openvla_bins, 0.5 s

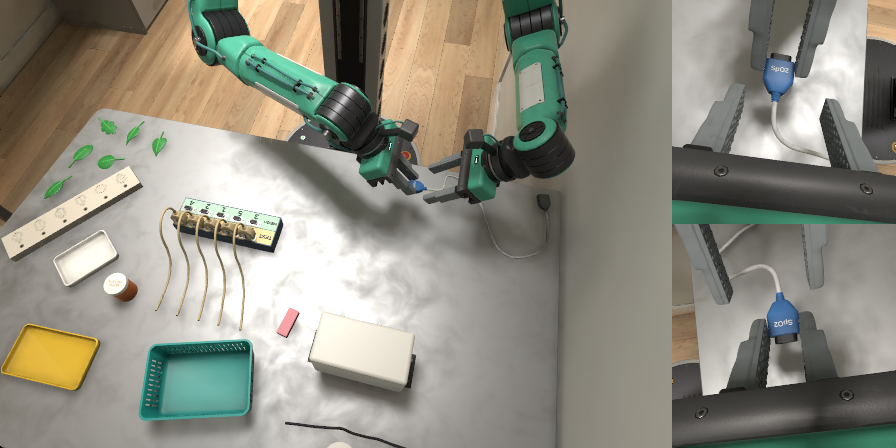R 143 -81 819, 63 49 61, -25 86 -44, 24. L 187 -79 813, -65 18 73, 24 -87 43, 60. Base. Camera 810, -4 -46 -89

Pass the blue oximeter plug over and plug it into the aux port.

128 128 128 128 128 128 0 113 135 137 128 128 128 139 128 128 128
